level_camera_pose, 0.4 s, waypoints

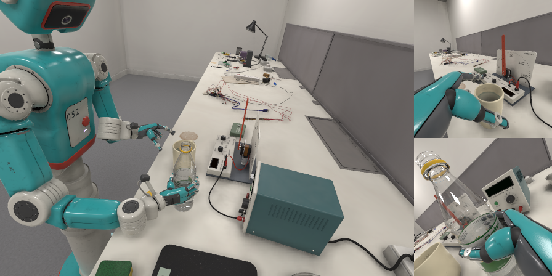R -28 394 434, 21 2 98, 98 -5 -20, 52, tips 14 0 82, 13 63 82, 2 62 83, -8 63 80, -19 69 67. L -97 352 552, 82 54 -18, -36 24 -90, 63, tips 10 8 81, 16 -69 82, 4 -70 83, -7 -26 44, -15 -26 39. Camera 493, 4 52 86, 100 -8 0
R493599358521502598598495480052t500500500i500500500m500500500r500500500l500500500 L476588388582554482464524410063t500500500i500500500m500500500r500500500l500500500

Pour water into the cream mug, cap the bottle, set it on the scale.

R493599358521502598598495480037t500545487i500473497m501482497r500493500 L479589393592539494488514402063m499500500
